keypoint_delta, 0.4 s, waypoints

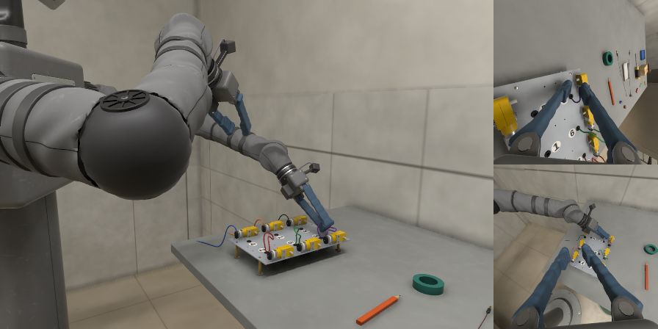R -22 49 801, 35 61 71, 90 0 -44, 26. L 216 324 920, 54 71 -45, 8 -58 -81, 18. Camera 402, 0 17 99, 100 0 0

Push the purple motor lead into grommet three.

R500500500 L496495502500500500500500500
